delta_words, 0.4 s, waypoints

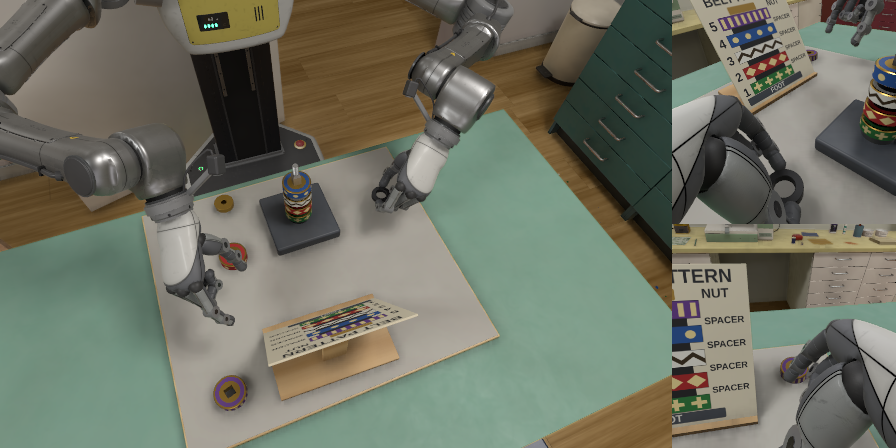R -137 627 274, 50 87 -5, -13 2 -99, 49, tips 11 6 134, 16 96 135, 7 47 80, -11 43 71. L 102 675 491, -49 87 8, 17 0 99, 20, tips 15 -23 122, 18 -71 123, 7 -47 75, -11 -43 67. Base. Camera 1561, 2 84 53, 100 -3 0

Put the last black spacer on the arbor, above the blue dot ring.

R left 15 down 34 near 97 tipnear 1 cw 1 open 1t500500500m500500500r500501500 L left 66 up 70 near 18 tipaway 0 close 15t500495499i501506498m500500495r500499496 B500500500
